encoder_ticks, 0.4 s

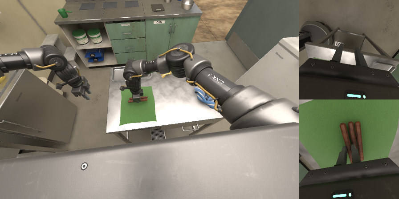R joints 79 -9 -114 67 -65 -2 79, 496 33 875, 0 0 -100, 100 -1 0, 15. L joints 93 41 -117 96 -65 0 54, 521 340 962, 0 0 -100, 100 0 0, 36. Torso joints 857. Base. Head -7 60. Camera 116 -6 1536, 49 -6 -87, -12 -99 0
2945,1940,750,2811,1305,2030,2945,15,3111,2519,716,3140,1305,2048,2665,36,857,0,0,2048,1969,2733

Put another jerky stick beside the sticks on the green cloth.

2936,1938,744,2803,1312,2021,2941,22,3111,2520,716,3140,1306,2048,2664,36,857,0,0,2048,1969,2733
